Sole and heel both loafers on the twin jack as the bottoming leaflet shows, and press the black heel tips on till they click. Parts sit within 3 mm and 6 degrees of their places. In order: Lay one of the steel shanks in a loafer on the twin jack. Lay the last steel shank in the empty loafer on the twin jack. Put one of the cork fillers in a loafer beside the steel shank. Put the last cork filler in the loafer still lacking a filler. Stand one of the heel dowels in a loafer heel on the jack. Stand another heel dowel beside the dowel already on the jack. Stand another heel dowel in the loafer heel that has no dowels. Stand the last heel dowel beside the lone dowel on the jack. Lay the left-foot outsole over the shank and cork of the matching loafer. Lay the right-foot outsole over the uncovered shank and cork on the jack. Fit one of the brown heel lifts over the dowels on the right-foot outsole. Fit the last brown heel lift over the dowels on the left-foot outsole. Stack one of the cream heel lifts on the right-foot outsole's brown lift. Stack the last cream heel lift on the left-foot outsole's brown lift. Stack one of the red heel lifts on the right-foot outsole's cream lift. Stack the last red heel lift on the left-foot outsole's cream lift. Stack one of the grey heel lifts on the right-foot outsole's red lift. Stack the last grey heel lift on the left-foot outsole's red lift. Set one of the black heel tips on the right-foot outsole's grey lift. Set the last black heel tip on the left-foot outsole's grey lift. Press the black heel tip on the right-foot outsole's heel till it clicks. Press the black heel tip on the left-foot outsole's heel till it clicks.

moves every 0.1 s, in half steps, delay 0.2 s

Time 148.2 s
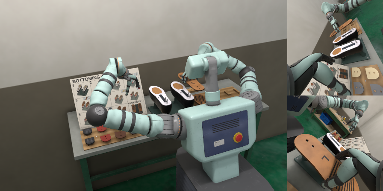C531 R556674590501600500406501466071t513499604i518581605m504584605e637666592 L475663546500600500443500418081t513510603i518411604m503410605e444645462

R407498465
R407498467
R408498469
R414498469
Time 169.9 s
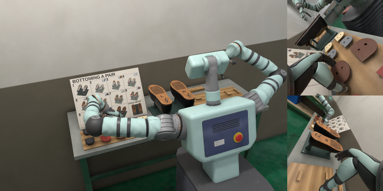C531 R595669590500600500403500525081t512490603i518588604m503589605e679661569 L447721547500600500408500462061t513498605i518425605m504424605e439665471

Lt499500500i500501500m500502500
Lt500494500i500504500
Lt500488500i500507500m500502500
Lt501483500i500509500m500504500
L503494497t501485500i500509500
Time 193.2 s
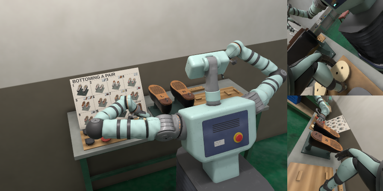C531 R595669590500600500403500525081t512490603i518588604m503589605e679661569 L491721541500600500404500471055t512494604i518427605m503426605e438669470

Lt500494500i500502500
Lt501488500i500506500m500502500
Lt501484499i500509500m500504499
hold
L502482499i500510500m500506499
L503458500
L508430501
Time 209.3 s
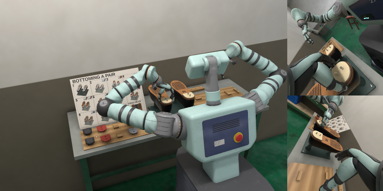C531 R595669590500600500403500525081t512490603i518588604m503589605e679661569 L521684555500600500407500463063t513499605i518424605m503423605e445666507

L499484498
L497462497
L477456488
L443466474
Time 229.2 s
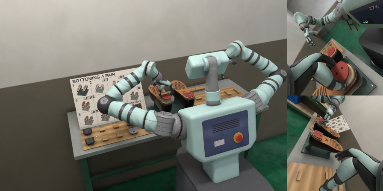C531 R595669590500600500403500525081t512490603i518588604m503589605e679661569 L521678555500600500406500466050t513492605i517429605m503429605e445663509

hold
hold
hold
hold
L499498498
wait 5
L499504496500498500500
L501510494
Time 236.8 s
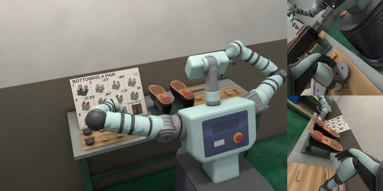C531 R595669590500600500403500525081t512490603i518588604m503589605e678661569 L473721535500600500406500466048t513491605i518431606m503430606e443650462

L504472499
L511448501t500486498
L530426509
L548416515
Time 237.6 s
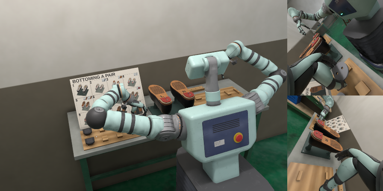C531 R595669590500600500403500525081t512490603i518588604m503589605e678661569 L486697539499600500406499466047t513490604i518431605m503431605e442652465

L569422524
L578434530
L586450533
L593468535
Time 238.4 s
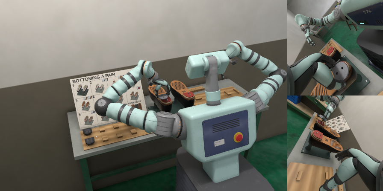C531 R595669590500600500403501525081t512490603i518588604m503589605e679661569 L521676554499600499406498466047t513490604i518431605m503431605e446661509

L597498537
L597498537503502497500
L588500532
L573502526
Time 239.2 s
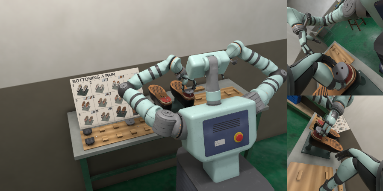C531 R595669590500600500403500525081t512490603i518588604m503589605e679661569 L555677567499600500406499467047t513490604i518431605m503431605e468659537

hold
hold
hold
hold
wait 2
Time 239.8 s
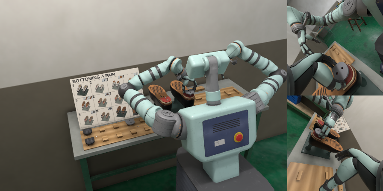C531 R595669590500600500403500525081t512490603i518588604m503589605e679661569 L555678567500600500406500467047t513490604i518431605m503431605e468660537

L499504498
L497510500
L496512498
L497510497
hold
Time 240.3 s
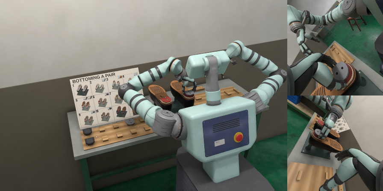C531 R595669590500600500403500525081t512490603i518588604m503589605e679661569 L554680567500600500406500467047t513490604i518431605m503431605e468662537

L500500497
hold
hold
L497498497t501489499i499507499m501505499
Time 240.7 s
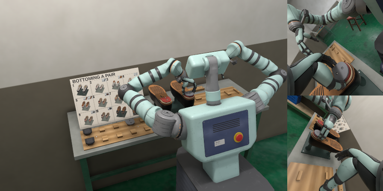C531 R595669590500600500403500525081t512490603i518588604m503589605e679661569 L555681567500600500406500467047t513490604i518431605m503431605e468662537

Lt500496500i500502500m500502500
Lt500501500i500499500m500499500
Lt500501500i500498500m500498500
Lt500502500i500498500m500498500
Lt500502500i500498500m500497500
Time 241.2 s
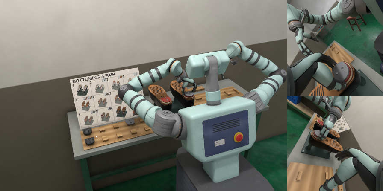C531 R595669590500600500403500525081t512490603i518588604m503589605e679661569 L554681567500600500406500467050t513492604i518430605m503429605e468662537

Lt500506500i500495500m500495500
Li500494500m500495500
hold
Li500498500
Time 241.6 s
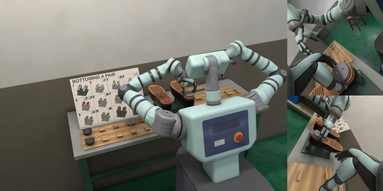C531 R595669590500600500403500525081t512490603i518588604m503589605e679661569 L554681567500600500406500467059t512497605i518425605m503425605e468662537

L497494497
L495474497
L483456495
L448468490
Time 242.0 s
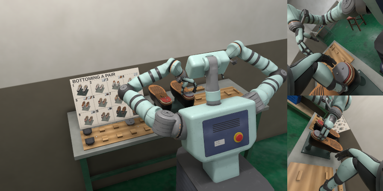C531 R595669590500600500403500525081t512490603i518588604m503589605e679661569 L554679567500600500406500467063t512498604i518423605m503423605e468661537

L413486485500498500500
L397496483
L392498481500498500500
L394498483
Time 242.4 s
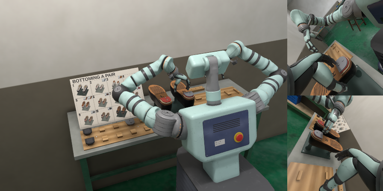C531 R595669590500600500403500525081t512490603i518588604m503589605e679661569 L538675565500600500406500466063t513499604i518423605m503423605e457661526

L395498482500498503500
L395498482498496501500
L394500483
L395510485498498501500
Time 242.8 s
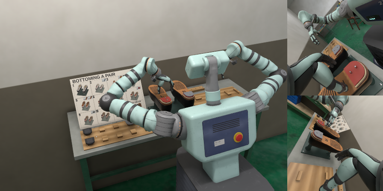C531 R595669590500600500403500525081t512490603i518588604m503589605e679661569 L515675561501600501407501464063t512499604i518423605m503423605e445662508

L399522484500498503500
L405540484500498503500
L413554485
L422568486498498501500
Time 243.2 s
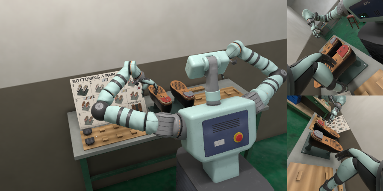C531 R595669590500600500403500525081t512490603i518588604m503589605e679661569 L493681558500600501407501463063t512499604i518423605m503423605e440662491

L429576488
L434580489500498503500
L437578489
L446572490
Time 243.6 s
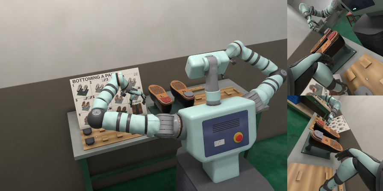C531 R595669590500600500403500525081t512490603i518588604m503589605e679661569 L477697556500600500408501461063t513499604i518423605m503423605e439664479

L457562491500498500500
L477548493
L495534497
L502516499
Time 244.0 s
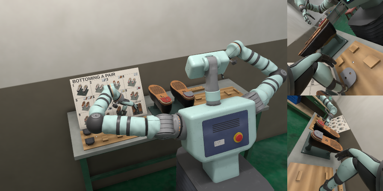C531 R595669590500600500403500525081t512490603i518588604m503589605e679661569 L467712555501600500408501461063t513499604i518423605m503423605e438666475

L502502499
hold
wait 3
L503496497
hold
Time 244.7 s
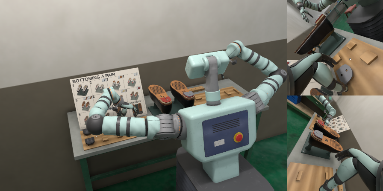C531 R595669590500600500403500525081t512490603i518588604m503589605e679661569 L467714555500600500408500460063t513499604i518423605m503423605e438667476

hold
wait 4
L502512499
L501526502
L500528500
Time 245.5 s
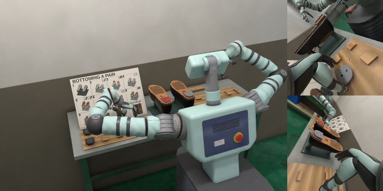C531 R595669590500600500403500525081t512490603i518588604m503589605e679661569 L468714555500600500408500460063t513499604i518423605m503423605e438668476

L500522497
L502510499
L502500499
hold
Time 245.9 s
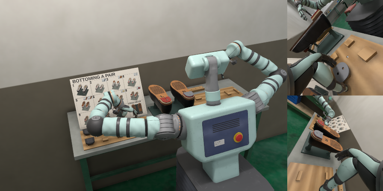C531 R595669590500600500403500525081t512490603i518588604m503589605e679661569 L468720555500600500408500460063t513499604i518423605m503423605e438670476

hold
Lt500497500i500503500m500503500
Lt500495500i500505500m500505500
Lt500495500i500505500
Lt500495500i500505500m500505500
Lt500495500i500505500m500505500
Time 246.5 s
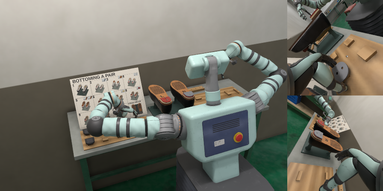C531 R595669590500600500403500525081t512490603i518588604m503589605e679661569 L468721555500600500408500460056t513496604i518426605m503427605e438670476

Lt500495500i500505500m500505500
Lt500501500i500505500m500502500
Lt500495500i500502500
Lt500489499i500505499m500502499
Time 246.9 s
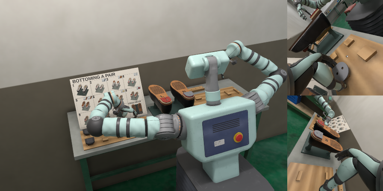C531 R595669590500600500403500525081t512490603i518588604m503589605e679661569 L468720555500600500408500460049t513493604i518431605m503431606e438670476

Lt501483498i500507499m500504499
L502494499t501485499
L506472498t501485498i500510499m500507499
L513446497t501486499
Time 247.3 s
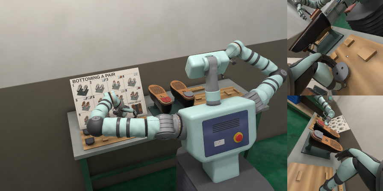C531 R595669590500600500403500525081t512490603i518588604m503589605e679661569 L468720555500600500408500460047t513491604i518431605m503431605e438670476

L532426498
L553414499500502500500
L563412498
L563412498500502500500
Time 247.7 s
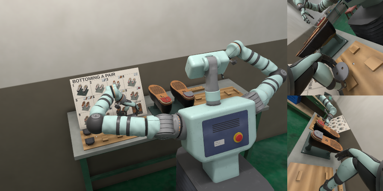C531 R595669590500600500403500525081t512490603i518588604m503589605e679661569 L474706555500600500408500461047t513491604i518432605m503431605e438665477

L563412498500502500500
L566414498
L574422497499502498500
L583432497499504498500
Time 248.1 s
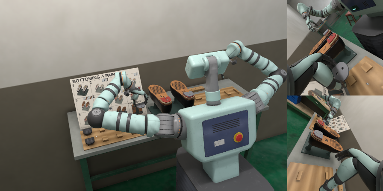C531 R595669590500600500403500525081t512490603i518588604m503589605e679661569 L488687555499600500408499462047t513491605i518432605m503432605e439662484

L591452498502504499500
L598470498
L593486497500502497500
L580496497
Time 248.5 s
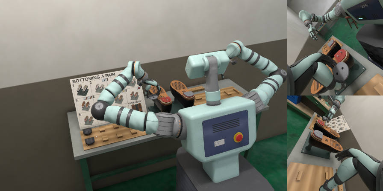C531 R595669590500600500403500525081t512490603i518588604m503589605e679661569 L508676555499600500407499464047t513491605i518432605m503432605e442661499

L554506497502502499500
L529512497
L510508497
hold
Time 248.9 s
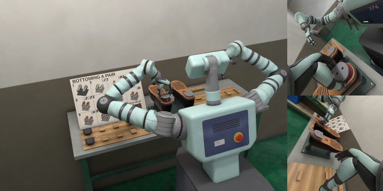C531 R595669590500600500403500525081t512490603i518588604m503589605e679661569 L521678555499600500406499465047t513491605i518432605m503432605e445662508

hold
hold
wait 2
L499500498
hold
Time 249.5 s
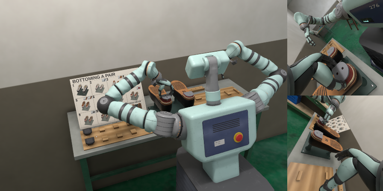C531 R595669590500600500403500525081t512490603i518588604m503589605e679661569 L521678555499600500406500465047t513491605i518432605m503432605e445662508

hold
hold
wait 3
L502504499
L502510499500502500500
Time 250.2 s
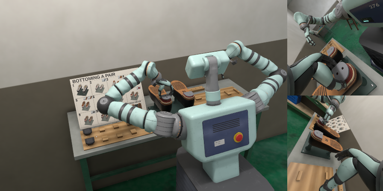C531 R595669590500600500403500525081t512490603i518588604m503589605e679661569 L521678555499600500406500465047t513491605i518432605m503432605e445662508

L502512499
L502510499
L500504497
L500500497
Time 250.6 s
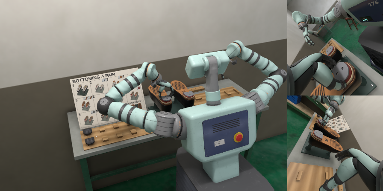C531 R595669590500600500403500525081t512490603i518588604m503589605e679661569 L521681555499600500406500466047t513491605i518432605m503432605e445664508

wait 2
Lt501488499i499507500m500504500
Lt500496500i500502500m500501500
Lt500501500i500499500m500499500
Lt500502500i500499500m500499500
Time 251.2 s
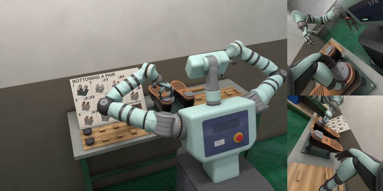C531 R595669590500600500403500525081t512490603i518588604m503589605e679661569 L521681555499600500406500466047t513491605i518432605m503431605e445664508

Lt500502500i500498500m500498500
Lt500502500i500498500m500498500
Lt500505500i500494500m500494500
hold
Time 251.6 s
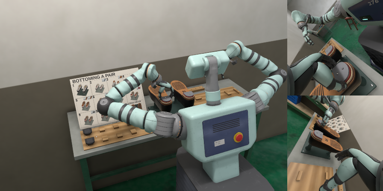C531 R595669590500600500403500525081t512490603i518588604m503589605e679661569 L521681555499600500406500466052t513494605i518430605m503429606e445664508

Lt500503500
hold
L500494497
L496474495t500499500
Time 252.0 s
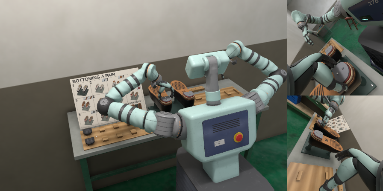C531 R595669590500600500403500525081t512490603i518588604m503589605e679661569 L521681555499600500406500466061t513498605i518425605m503424606e445664508

L487458493
L456468481
L426488469
L410500462
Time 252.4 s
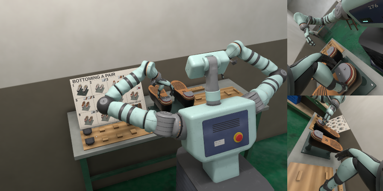C531 R595669590500600500403500525081t512490603i518588604m503589605e679661569 L518676554499600501406500466061t513498605i518424605m503424606e444661504

L406506460
L406514460
L409520460
L410526462
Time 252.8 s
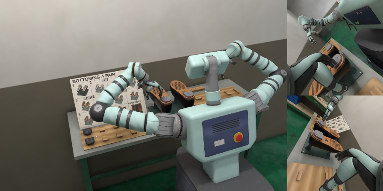C531 R595669590500600500403500525081t512490603i518588604m503589605e679661569 L499677547500600501406500466061t513497605i518424605m503424606e439658481

L411530464
L413532462
L412534461498500501500e532444451
L412532461e525464470
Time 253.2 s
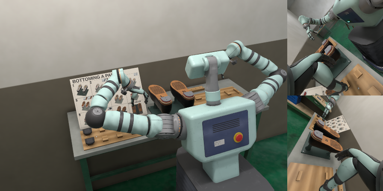C531 R595669590500600500403500525081t512490603i518588604m503589605e679661569 L479683539500600501406501466061t513497605i518424605m503424606e445644461

L411532464
L411534464
L413534462
L412534461
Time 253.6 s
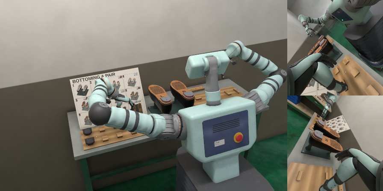C531 R595669590500600500403500525081t512490603i518588604m503589605e679661569 L460691532501600501406501466061t513497605i518424605m503424606e450638455

L412534461
L413534462
L414534464
L414534464
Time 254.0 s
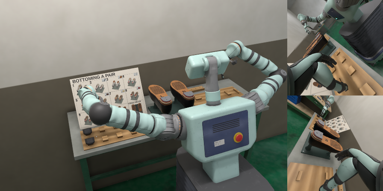C531 R595669590500600500403500525081t512490603i518588604m503589605e679661569 L440698524501600501406501466061t513497605i518424605m503424606e449639456

L417534464498502501500
L428534468
L444534476
L470534485
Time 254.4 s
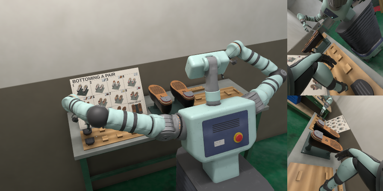C531 R595669590500600500403500525081t512490603i518588604m503589605e679661569 L422706517501600501406501466061t513497605i518424605m503424606e445647459

L492530493
L502516499
hold
hold
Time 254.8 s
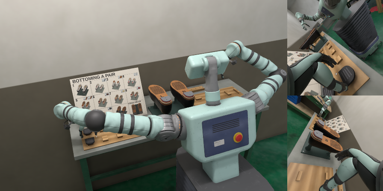C531 R595669590500600500403500525081t512490603i518588604m503589605e679661569 L415713514501600500406501467061t513497605i518424605m503424606e443651461

hold
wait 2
L503496497
L506496498
hold
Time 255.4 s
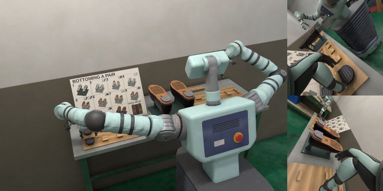C531 R595669590500600500403500525081t512490603i518588604m503589605e679661569 L416713514500600500406500467061t513497605i518424605m503424606e443651461

hold
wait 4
L499512496
L496526495498498501500
L497528497
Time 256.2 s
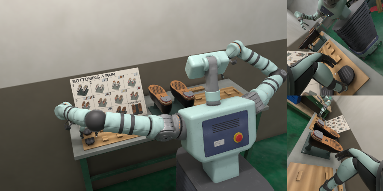C531 R595669590500600500403500525081t512490603i518588604m503589605e679661569 L416714514500600500406500467061t513497605i518424605m503424606e443651461

L502520499
L503510497
hold
hold
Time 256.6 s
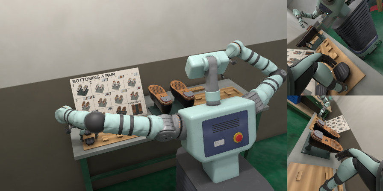C531 R595669590500600500403500525081t512490603i518588604m503589605e679661569 L415720514500600499406500466061t513497605i518424605m503424606e442653461

hold
Lt500495500i500505500m500505500
hold
Li500505500m500505500
Lt500496500i500505500m500505500
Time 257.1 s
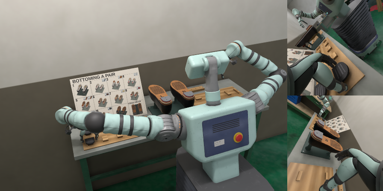C531 R595669590500600500403500525081t512490603i518588604m503589605e679661569 L415720514500600499406500466056t513495605i518427605m503426606e442653461

Lt500496500i500505500m500505500
Lt500496500i500505500m500505500
Lt500499500i500501500m500501500
Lt500492499i500504499m500502499
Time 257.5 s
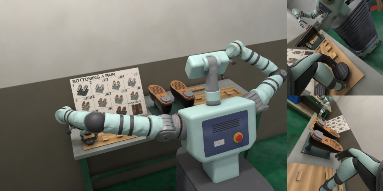C531 R595669590500600500403500525081t512490603i518588604m503589605e679661569 L415720514500600499406500466047t513492605i518432605m503432606e442653461

Lt501483498i500509499m500504499
Lt501478497i499513498m500507498
L506482501
L515460503t501479496i499515498m501509498
L537448511
L567448523
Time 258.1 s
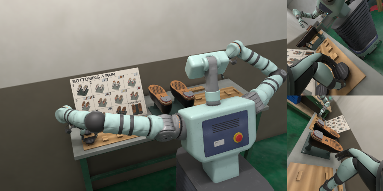C531 R595669590500600500403500525081t512490603i518588604m503589605e679661569 L416716514500600499406499466044t513490604i517433605m503432605e443651461

L588450532
L594452534
L596452533
L596454533e511484488
